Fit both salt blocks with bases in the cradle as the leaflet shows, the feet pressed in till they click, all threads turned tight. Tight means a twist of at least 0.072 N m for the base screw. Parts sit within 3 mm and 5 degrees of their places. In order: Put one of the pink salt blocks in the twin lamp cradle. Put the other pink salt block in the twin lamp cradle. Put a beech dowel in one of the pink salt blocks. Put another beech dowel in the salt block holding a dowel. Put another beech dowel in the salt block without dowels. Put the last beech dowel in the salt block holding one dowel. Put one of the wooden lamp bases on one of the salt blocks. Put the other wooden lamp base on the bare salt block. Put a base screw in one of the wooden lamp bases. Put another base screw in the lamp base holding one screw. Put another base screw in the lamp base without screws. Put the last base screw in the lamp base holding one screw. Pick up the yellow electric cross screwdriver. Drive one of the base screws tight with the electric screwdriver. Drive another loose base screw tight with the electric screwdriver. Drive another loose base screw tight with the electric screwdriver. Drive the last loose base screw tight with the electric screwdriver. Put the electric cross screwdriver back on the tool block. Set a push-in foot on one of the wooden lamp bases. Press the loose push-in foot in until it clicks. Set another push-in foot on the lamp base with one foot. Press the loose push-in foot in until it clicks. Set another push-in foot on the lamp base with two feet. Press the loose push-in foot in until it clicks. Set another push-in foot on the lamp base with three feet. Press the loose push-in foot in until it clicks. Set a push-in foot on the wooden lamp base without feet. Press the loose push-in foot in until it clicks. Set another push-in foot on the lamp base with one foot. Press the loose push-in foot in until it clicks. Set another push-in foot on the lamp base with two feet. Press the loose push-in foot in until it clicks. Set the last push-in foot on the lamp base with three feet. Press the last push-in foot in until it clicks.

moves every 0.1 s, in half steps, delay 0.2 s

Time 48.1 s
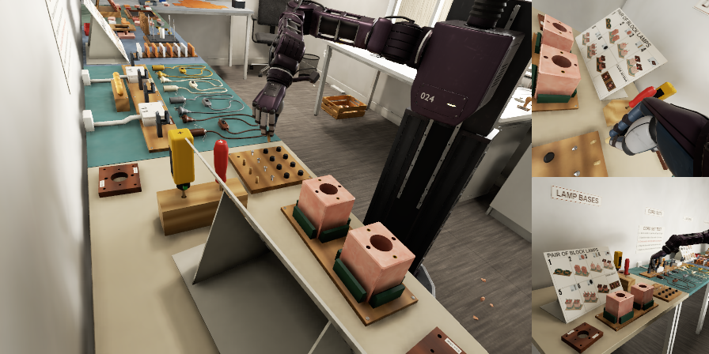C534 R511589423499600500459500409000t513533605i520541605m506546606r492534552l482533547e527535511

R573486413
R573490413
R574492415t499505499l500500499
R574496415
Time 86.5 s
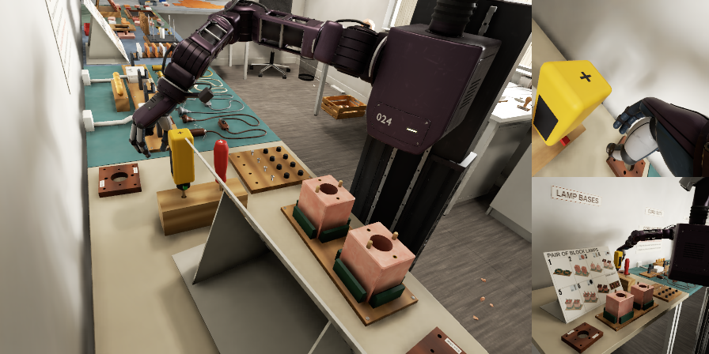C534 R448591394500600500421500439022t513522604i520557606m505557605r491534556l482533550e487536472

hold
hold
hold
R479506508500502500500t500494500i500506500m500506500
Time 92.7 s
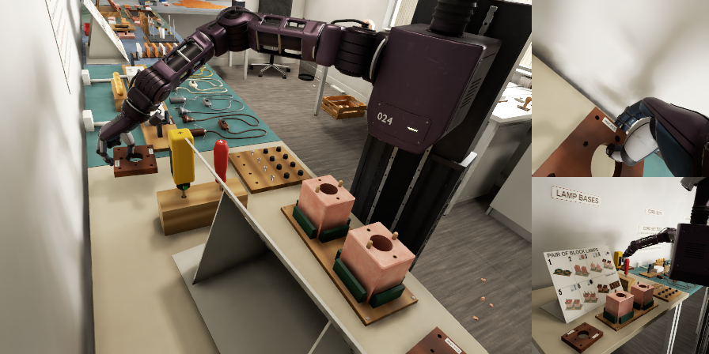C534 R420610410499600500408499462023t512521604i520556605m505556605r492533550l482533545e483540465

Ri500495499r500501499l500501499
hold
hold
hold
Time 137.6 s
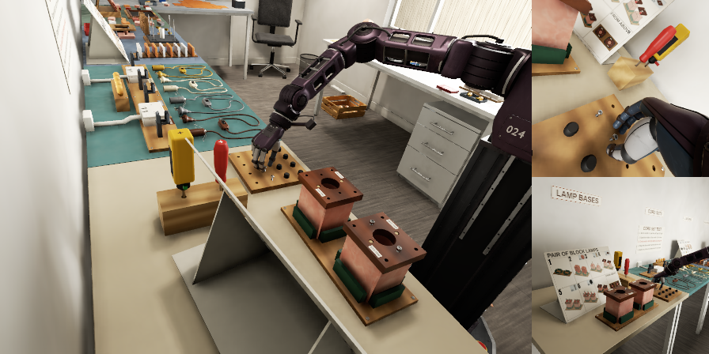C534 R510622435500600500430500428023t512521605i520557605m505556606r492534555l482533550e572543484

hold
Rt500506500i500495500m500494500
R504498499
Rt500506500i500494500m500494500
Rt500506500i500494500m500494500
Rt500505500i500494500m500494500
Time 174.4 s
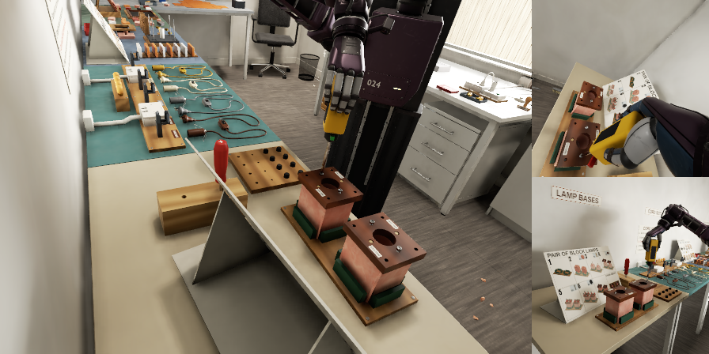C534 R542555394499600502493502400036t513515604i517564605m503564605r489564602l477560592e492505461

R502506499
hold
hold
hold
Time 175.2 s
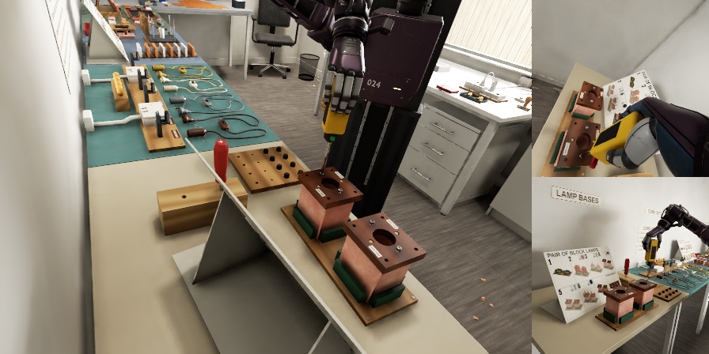C534 R542555394499600502494502400036t509515604i518563605m503564605r490566602l477560592e492505461

Rt510530491r500494499
hold
Rt512531491i499487497
hold
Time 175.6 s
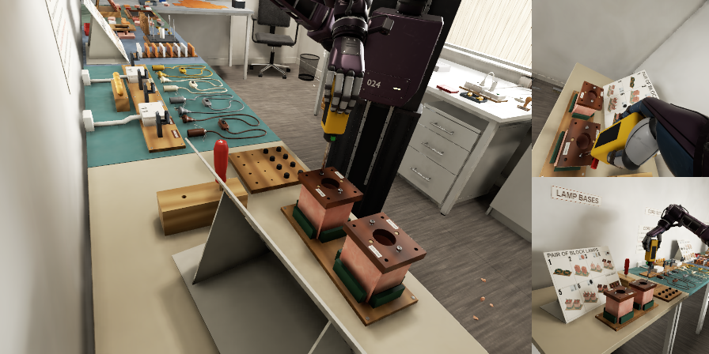C534 R542555394499600502494502400036t507514604i518562605m504564605r490566602l477560592e492505461

hold
Rt514532490i499488497r499494499
R502500499
R502494499502502499500e503492503
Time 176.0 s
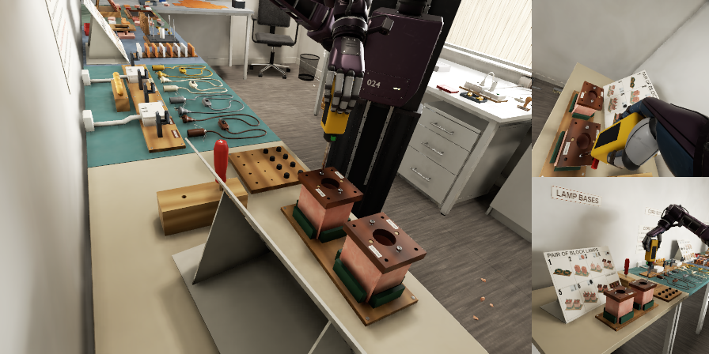C534 R542555394499600502495502400036t507514604i518562605m504564605r490567602l477560592e492505461

R502492499500490500500t516532490e496498509
R500494500500476500500e489508513
R501494502500468500500
R505494503500466500500t509530490i499484497m500490497r500495499
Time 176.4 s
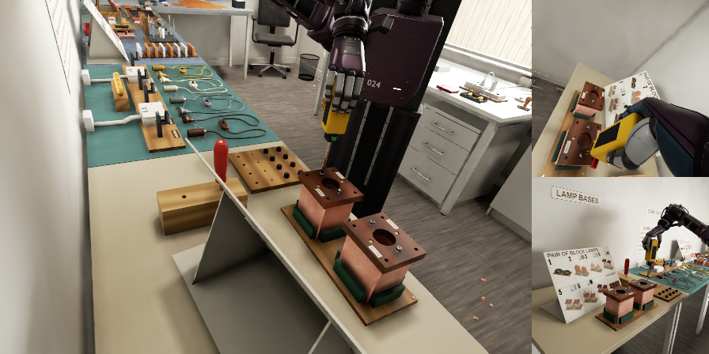C534 R542555394499600502498502400037t509514604i518562605m504564606r489566602l477560592e492505461

R505494505498464501500t504529490i499483496
R505494505498466501500
R503494503500478500500t498528491i500481495r500497500
Rt496528491
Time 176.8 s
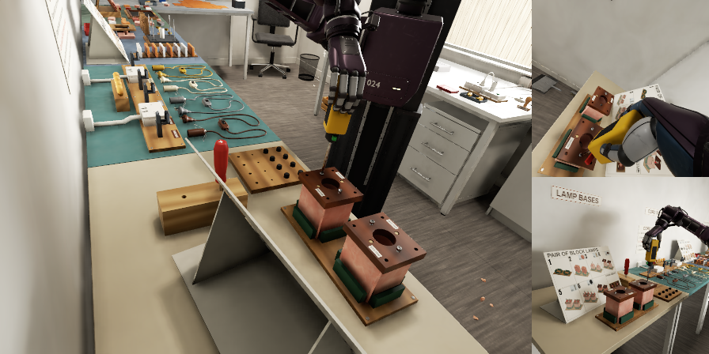C534 R542555394499600502522502402035t521517604i517565606m503563605r489562602l477560592e489508464

hold
Rt495528491i501481496r500497499
hold
Rt495528491r501497499
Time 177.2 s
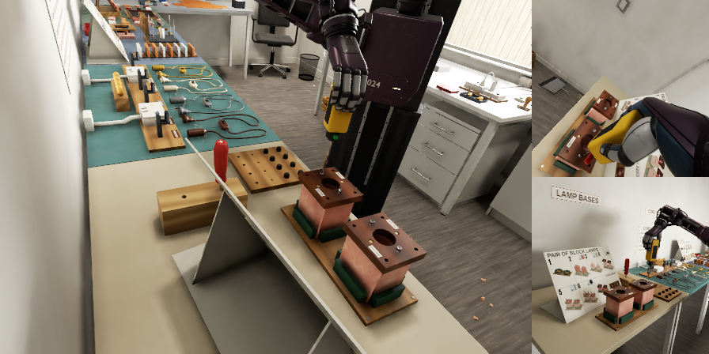C534 R542554395499600502532502405035t520516604i516565605m503563605r489561602l477560592e488510464

hold
R503500503t495529491i500482496
hold
hold
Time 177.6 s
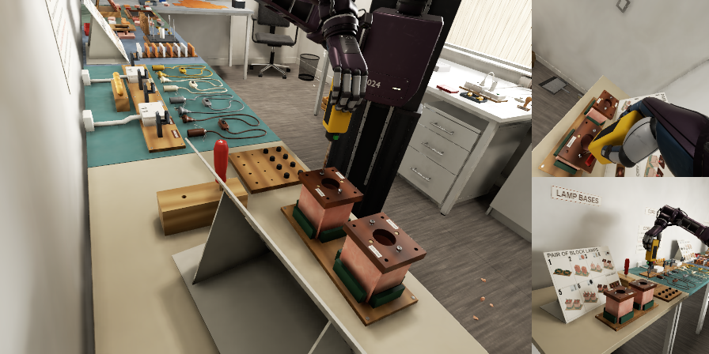C534 R542554395499600502531502405036t517516605i517564605m503563605r489562602l477560592e488510464

hold
R504488499t498530490i500484496r500496499
R505478496500502500500
R511476488500508500500
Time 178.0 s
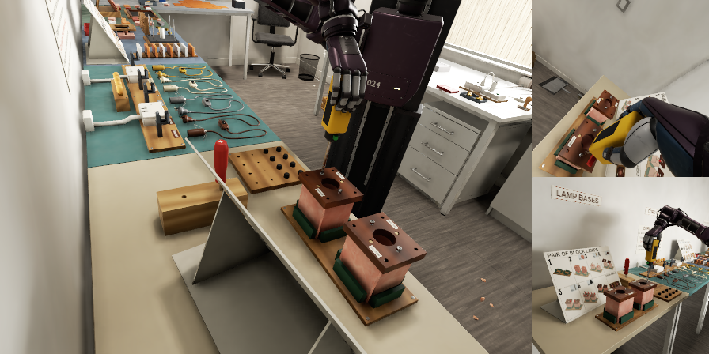C534 R542555395499600502531502405036t515515605i518564605m503563605r489563602l477560592e488510464

R514482477500514500500
R520486467500522500500e527472471
R520488461498528501500
R524490460498532501500
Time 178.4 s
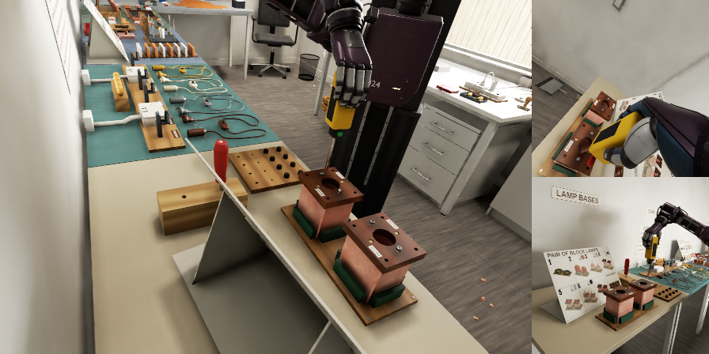C534 R543551393499600502527502404036t513515605i518563605m503564605r489563602l477560592e490508462

R523492458498534501500
R522494460501530502500
R521498465501524502500
R516504475500516500500
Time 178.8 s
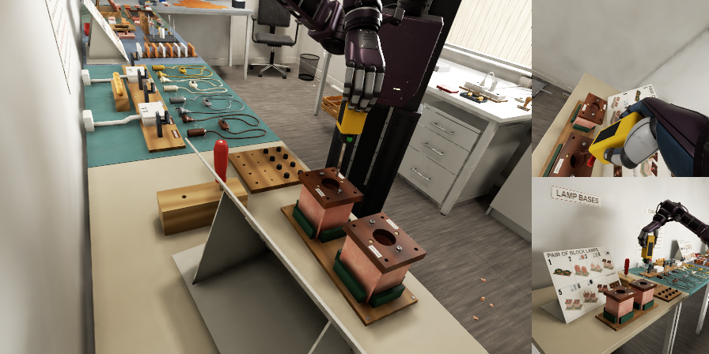C534 R547550384500600502506502400036t513515605i518563605m503564605r489563602l477560592e497502454

R511510487498510501500i499485497r501496499
R505506495
hold
hold
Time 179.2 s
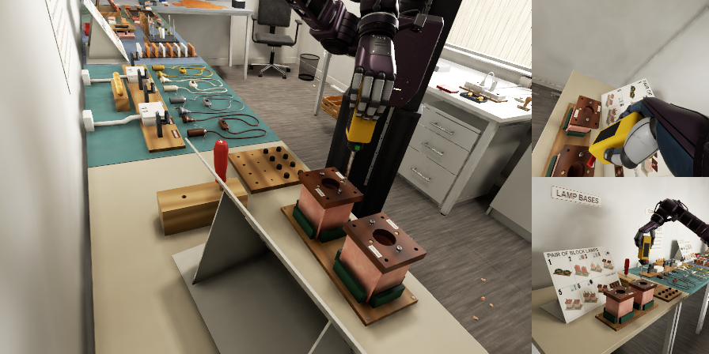C534 R549551379500600503493503400036t513515605i518563605m503564605r489564602l477560592e502500448

hold
hold
R502506501
R502514501501500502500
R502516501
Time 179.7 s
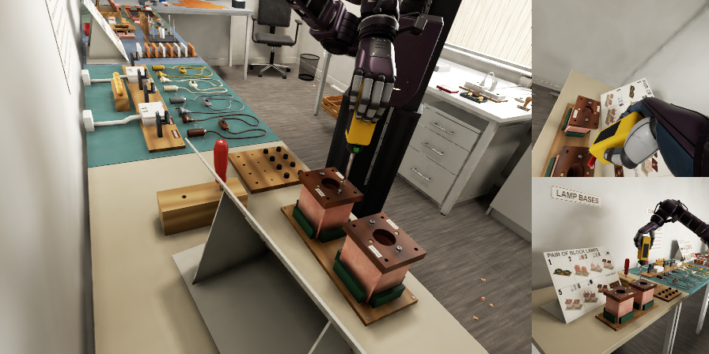C534 R550551378499600502493502400036t513515605i517564605m503564605r489564602l477560592e502500448

R502510501
hold
R502504501
hold
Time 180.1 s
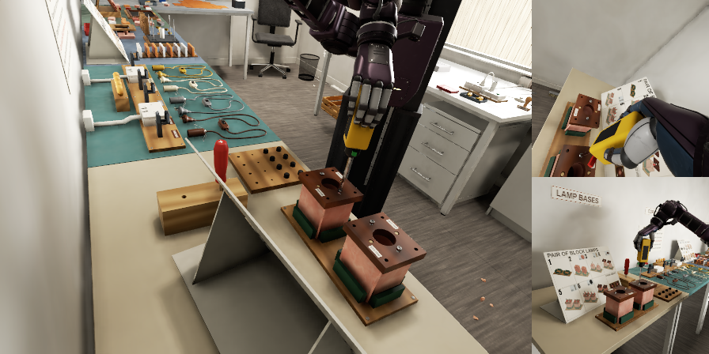C534 R549554378499600502493502400036t513515605i517564605m503564605r489564602l477560592e502501447

R502504501
hold
R502506501
R502510501
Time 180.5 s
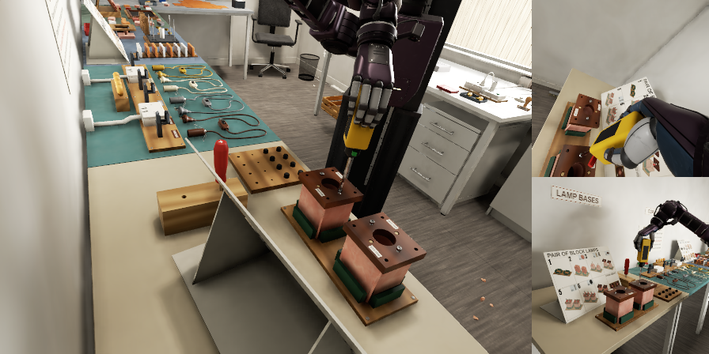C534 R549554378499600502493502400036t512515604i517564605m503564605r489564602l477560592e502502447

hold
R502510499
hold
hold
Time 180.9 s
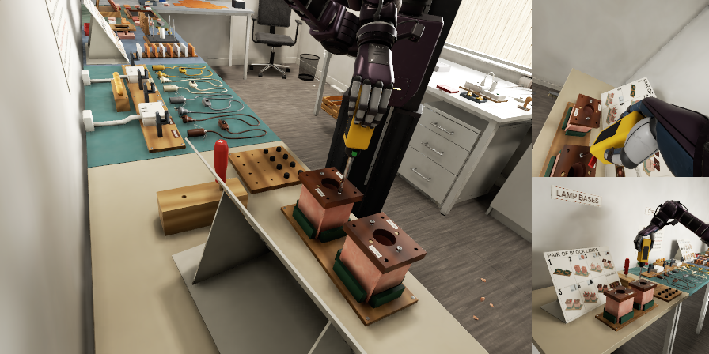C534 R550554379499600502493501400036t512515604i517564605m503564605r489564601l477560592e502502447

hold
R501510502
hold
hold
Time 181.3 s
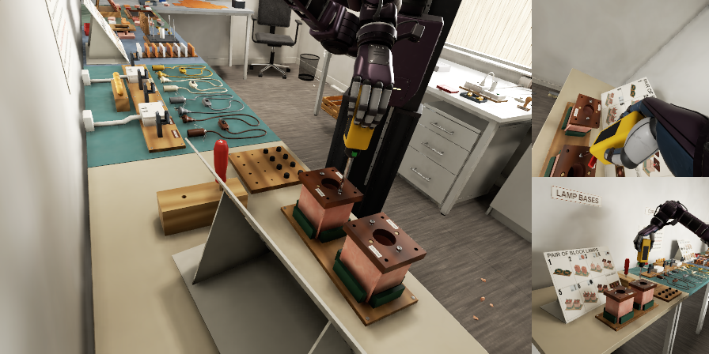C534 R550554378499600502493502400036t512515604i517564605m503564605r489564601l477560592e502502447

R502510499
hold
hold
hold
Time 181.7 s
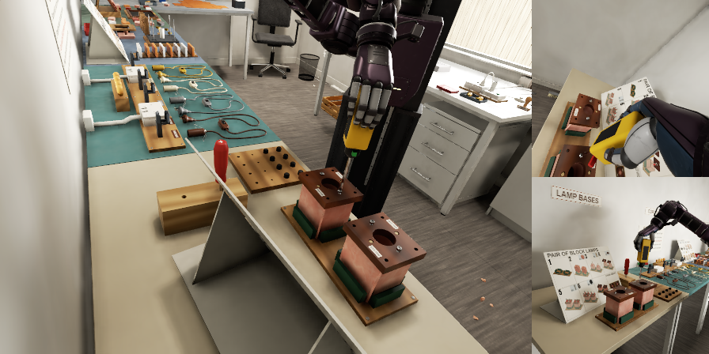C534 R549554378499600502493501400036t512515604i517564605m503564605r489564601l477560592e502502447

hold
hold
R502510499
hold
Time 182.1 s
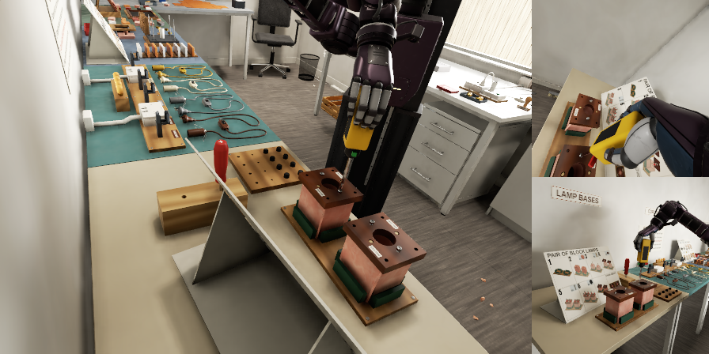C534 R549554378499600502493502400036t512515604i517564605m503564605r489564601l477560592e502502447

hold
Rt502530490r500496500
hold
R501510502
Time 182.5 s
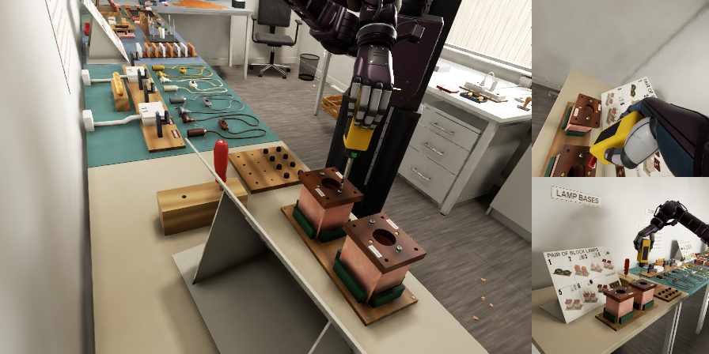C534 R550554378499600502493502400036t512515604i517564605m503564605r489564601l477560592e502502447

hold
hold
R502510499
hold
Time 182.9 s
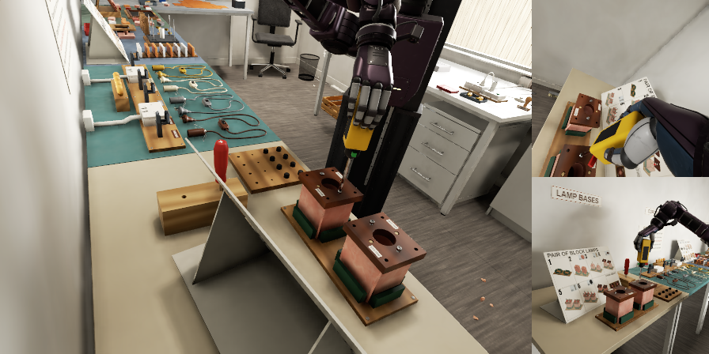C534 R549555378499600502493501400036t512515604i517564605m503564605r489564602l477560592e502502447

hold
hold
hold
hold
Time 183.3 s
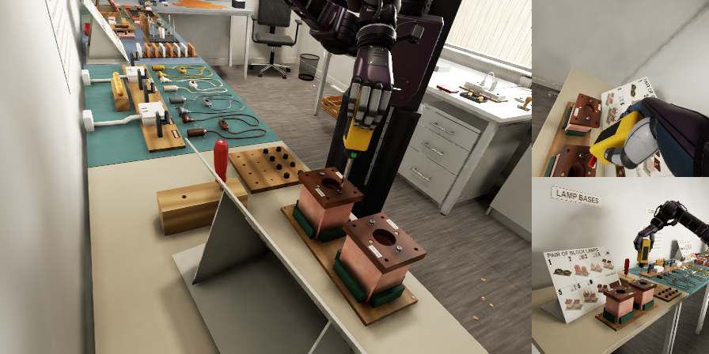C534 R550555378499600502493501400036t512515604i517564605m503564605r489564602l477560592e502502447

hold
hold
hold
hold
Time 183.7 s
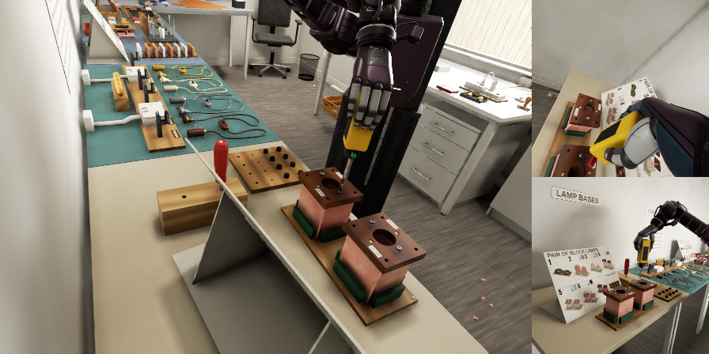C534 R549555378499600502493501400036t512515604i517564605m503564605r489564602l477560592e502502447

hold
hold
hold
hold
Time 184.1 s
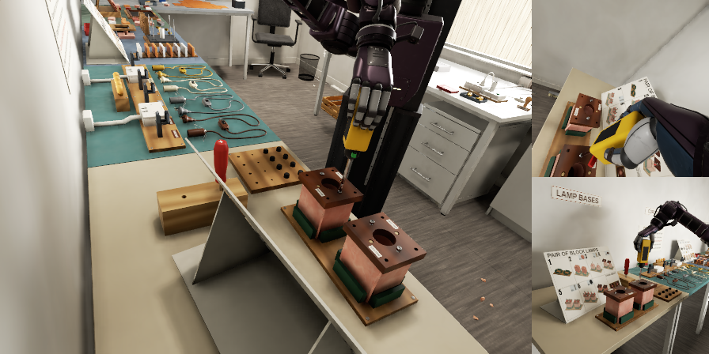C534 R549555378499600502493502400036t512515604i517564605m503564605r489564602l477560592e502502447

hold
hold
hold
hold
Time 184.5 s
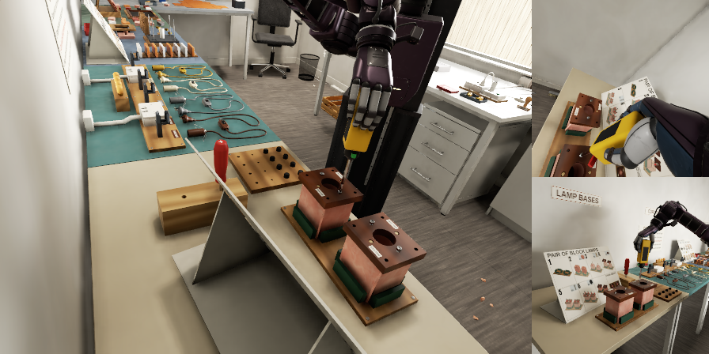C534 R549555378499600502493502400036t513515604i517564605m503564605r489564602l477560592e502502447

hold
hold
hold
hold
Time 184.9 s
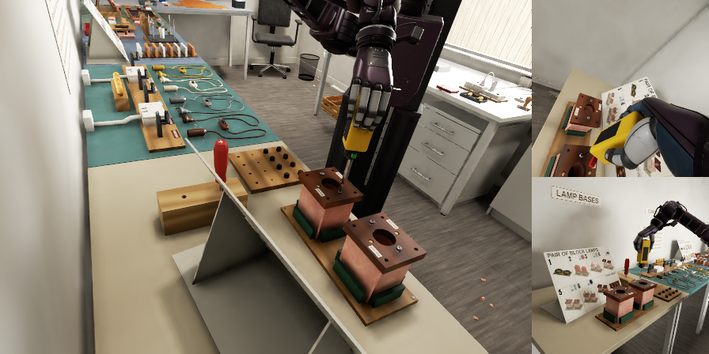C534 R550555378499600502493502400036t511515604i517564605m503564605r489565602l477560592e502502447

Rt506530491i500485497m500489497r501495499
hold
Rt509530491i500486497
hold
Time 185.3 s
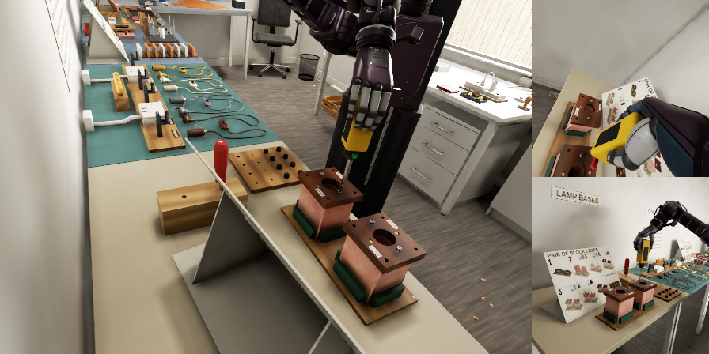C534 R550555378499600502493502400036t508515604i518563605m504565605r490567602l477560592e502502447

Rt511531491i499487497r499495500
hold
Rt512531490
hold
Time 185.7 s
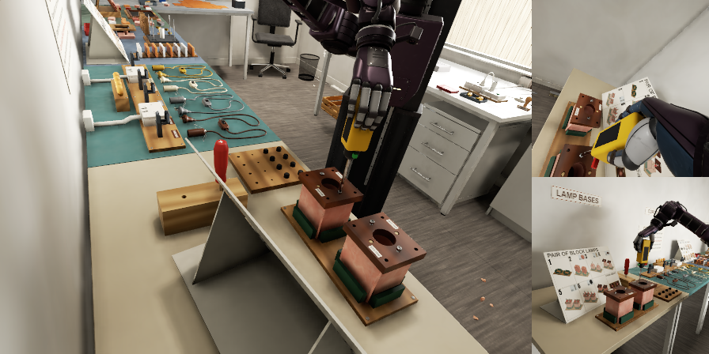C534 R550555378499600502494502400036t507515604i518562605m504565605r490567602l477560592e502502447

Rt514531490
hold
R502504499
R502498499t515532490
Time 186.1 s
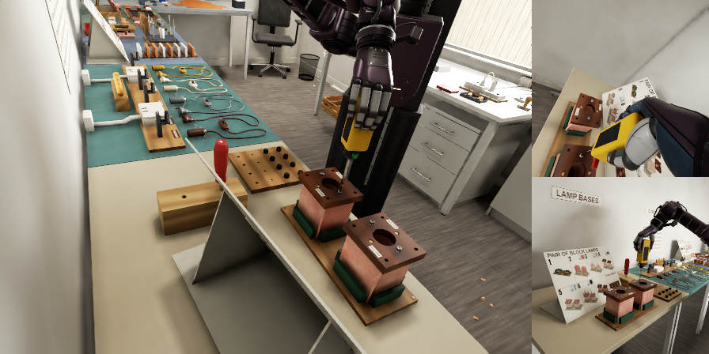C534 R550555378499600502494502400036t507514604i518562605m504565605r490568602l477560592e502502447

R500494500502498499500e501492504
R501492502500484500500t517532489
R501494504500470500500
R504494505500464500500t513532489i498486497r500495499
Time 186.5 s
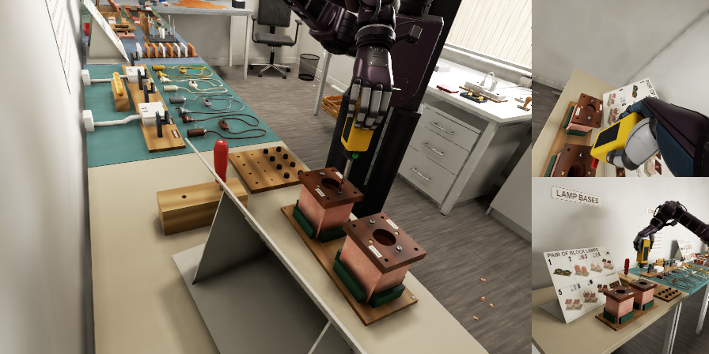C534 R549555378499600502497502400037t509514604i518562605m504565605r490567602l477560592e502502447

R505494505500464500500t507530490i499483496r500495499
R505494505500462500500t503528491i499482496
R503494503500468500500
R501494504500482500500t497528491i500481496r500498500
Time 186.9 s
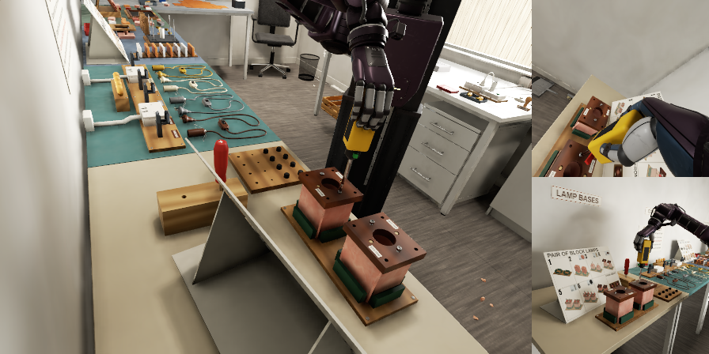C534 R549555379498600502522502403035t522517604i517565605m503563605r489562602l477560592e498505449

R502498501500494500500
Rt494528491r501497500
R504498501
Rt494528491
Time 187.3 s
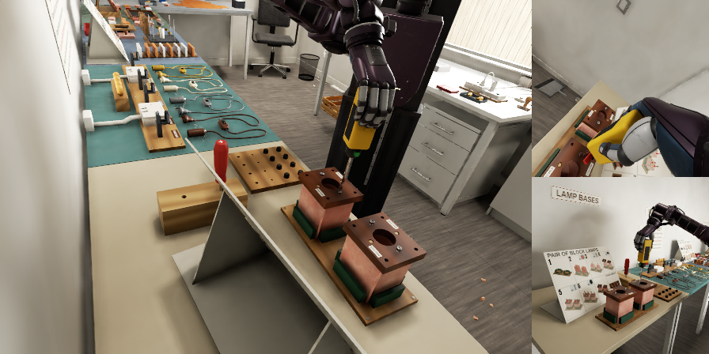C534 R549554379498600501534502406035t522517604i516565605m503563605r489560602l477560592e496508450

R502490501
R504482499500502500500t494529491i501482496r500496499
R511478487500506500500
R518482470500512500500t494529490
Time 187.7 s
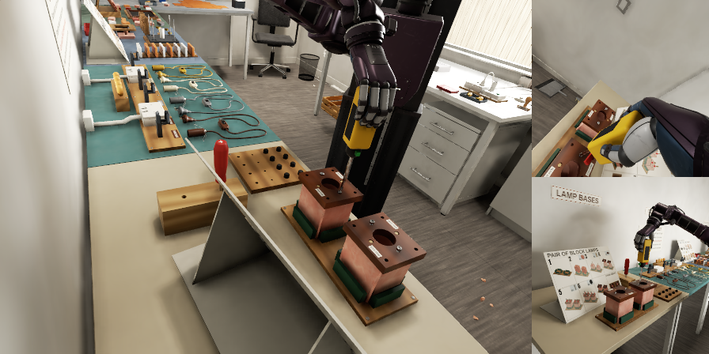C534 R549553379498600502534502406035t519516604i516565605m503563605r490561602l477560592e496508450

R527486455500522500500e542476465
R531488448501530502500
R532488443499534502500t497530490i501484496m501491497r501495499
R532490443498536501500
